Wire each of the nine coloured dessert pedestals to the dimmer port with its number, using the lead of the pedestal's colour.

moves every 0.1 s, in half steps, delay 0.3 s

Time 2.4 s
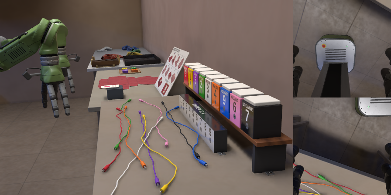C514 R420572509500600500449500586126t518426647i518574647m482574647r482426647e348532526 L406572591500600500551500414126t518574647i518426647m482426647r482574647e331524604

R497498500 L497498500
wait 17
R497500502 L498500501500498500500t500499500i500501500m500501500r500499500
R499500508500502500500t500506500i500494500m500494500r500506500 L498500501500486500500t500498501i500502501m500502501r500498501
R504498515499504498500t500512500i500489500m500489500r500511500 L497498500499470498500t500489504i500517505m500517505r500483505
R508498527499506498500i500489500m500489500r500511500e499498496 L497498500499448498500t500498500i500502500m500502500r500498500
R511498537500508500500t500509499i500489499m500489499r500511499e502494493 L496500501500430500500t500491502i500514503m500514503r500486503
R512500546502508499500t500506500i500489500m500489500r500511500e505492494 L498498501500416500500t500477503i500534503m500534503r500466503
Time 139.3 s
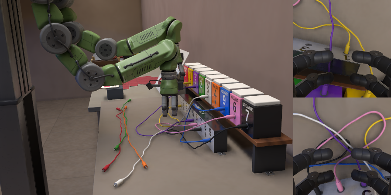C514 R517595546501600500521499598023t519481631i518520630m482520631r482480631e443550522 L526576610501600500462500592024t519520630i518480630m482480631r482520631e449535612

R467496417498538501500 L430520536500462503500
R471496416498538501500 L431520535500462500500
R474496417498538501500 L432520537500462500500
R474496417498538501500 L432520537501462502500
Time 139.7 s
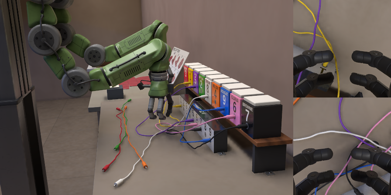C514 R508594530501600501548499588023t519481631i518520630m482520631r482480631e434552516 L511579616500600500437500578024t519520630i518480630m482480631r482520631e435541614

R474496417498538501500 L432520537501462502500
R475496418498538501500 L434518535501464502500
R474498417498538501500 L434518535501464502500
R474496417498538501500 L432520537501462502500
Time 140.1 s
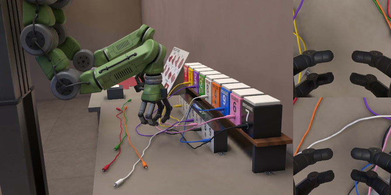C514 R503593511500600501571499571023t519481631i518520630m482520631r482480631e429553513 L496584624501600500418501557024t519520630i518480630m482480631r482520631e421546614

R475496418498536501500 L432520537500462500500
R475496418500536500500 L434518535500464500500
R476496423497536500500 L438518535501466502500
R480496437497528500500 L451514528501472502500
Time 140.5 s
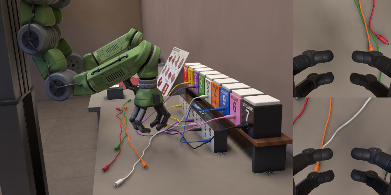C514 R498592493500600501588500548023t519481631i518520630m482520631r482480631e427553511 L482588632501600500405500532024t519520630i518480630m482480631r482520631e409550613

R487496457498518501500 L463510518501480502500
R493498478498510501500 L480506510501490502500
hold
hold
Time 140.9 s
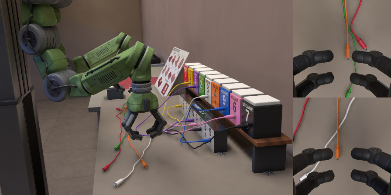C514 R494592478500600501596500527023t519481631i518520630m482520631r482480631e428552509 L470591638501600500400501510024t519520630i518480630m482480631r482520631e401551610

hold
hold
hold
R497498502
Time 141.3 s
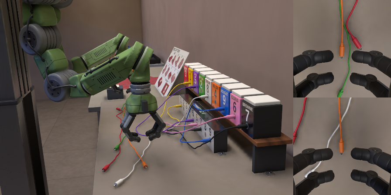C514 R494592477500600500597500524023t519481631i518520630m482520631r482480631e428552509 L469592639500600501400500507024t519520630i518480630m482480631r482520631e401551610

hold
hold
hold
R498516507 L499514496499494498500
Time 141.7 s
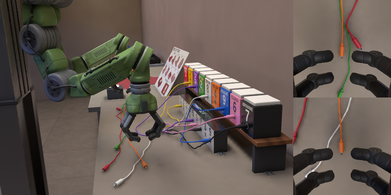C514 R494592477500600500597500524023t519481631i518520630m482520631r482480631e428552509 L469592639500600501400500507024t519520630i518480630m482480631r482520631e401551610

R494534512 L500534493499488498500
R491554514 L500556490500482500500
R492568516 L500568487500478500500
R494568512 L500568490499482498500
R495558506t500502500i500498500m500497499r500503500 L499558496499488498500t500498500i500502500m500503500r500497500
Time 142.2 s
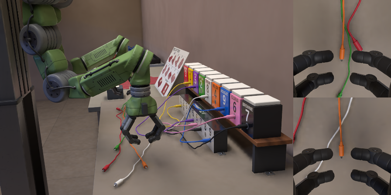C514 R493597478499600500597501524023t519481631i518520630m482520631r482480631e425554511 L469597638500600500400500501024t519520630i518480630m482480631r482520631e399553609

R497542502t500504500i500495500m500494499r500505500 L499542498t500495500i500505500m500505500r500495500
R498524501m500495500 L499522498m500505500
Rt500504500i500495500m500495500r500505500 L497510500t500496500i500505500m500505500r500495500
Rt500503500i500495500m500495500r500505500 Lt500497500i500505500m500505500r500495500
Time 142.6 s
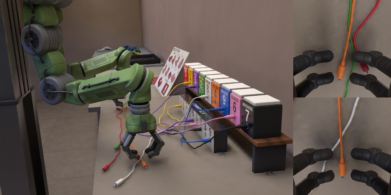C514 R492611481499600500597501524022t519481631i518519630m482519631r482481631e423556512 L469611636500600500401500489022t519519630i518481630m482481631r482519631e398554609

R497500500t500503500i500495500m500495500r500505500 Lt500497500i500505500m500505500r500495500
Rt500503500i500495500m500495500r500505500 Lt500497500i500505500m500505500r500495500
Rt500504500i500495500m500495500r500505500 Lt500496500i500505500m500502500r500498500
Rt500504500i500495500m500500499r500500499 Lt500496500i500505500m500500499r500500499
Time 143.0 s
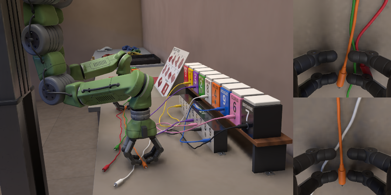C514 R492613481500600500597500524011t519486631i518513630m482513631r482487631e422556512 L469613636500600500401500489011t519514631i518487630m482487631r482513630e397554609

R498504501t500504500i500495500m500500499r500500499 L508500501t500496500i500505500m500500499r500500499
R498510501t500504500i500496500 L517500502t500496500i500504500
R498512501t500504500i500496500 L522498503t500496500i500505500
R498514501t500504500i500495501r500500501 L520500503t500496500i500505500
